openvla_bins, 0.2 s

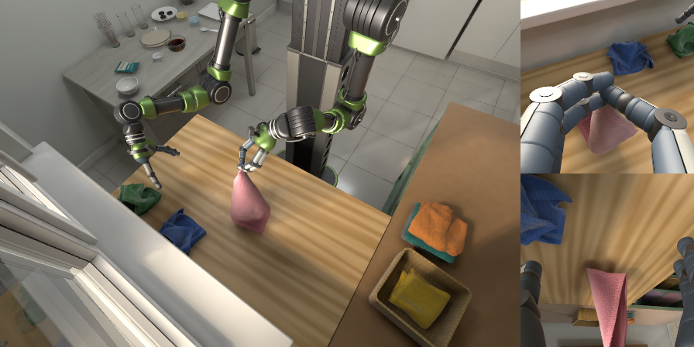R -350 -19 1009, 46 55 70, 24 -83 50, 126, tips 0 -76 146, 12 74 147, -12 74 147. L -57 -24 852, -61 74 27, -52 -64 57, 0, tips 0 2 140, 12 -3 143, -12 -6 145. Base. Camera 1833, -7 -53 -85

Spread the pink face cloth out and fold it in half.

128 128 128 128 128 128 255 128 128 128 128 128 128 128 128 128 129 127 125 125 128 131 0 128 128 128 128 128 128 128 128 128 128 128 128
